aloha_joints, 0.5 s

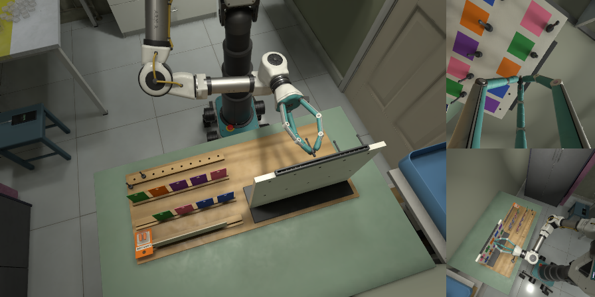R joints 42 19 -95 104 -51 -82 97, 572 100 255, 99 14 -1, 1 0 100, 10, tips 0 -12 199, 9 5 199, -10 6 199. Torso joints 455. Base. Camera 851 -149 889, -44 3 -90, 13 99 -4
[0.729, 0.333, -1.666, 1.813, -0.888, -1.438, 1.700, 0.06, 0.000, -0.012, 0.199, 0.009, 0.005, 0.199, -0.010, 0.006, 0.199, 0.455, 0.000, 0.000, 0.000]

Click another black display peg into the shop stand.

[0.735, 0.330, -1.658, 1.796, -0.879, -1.422, 1.704, 0.00, 0.000, -0.002, 0.196, -0.005, -0.004, 0.193, 0.004, -0.002, 0.193, 0.455, 0.000, 0.000, 0.000]
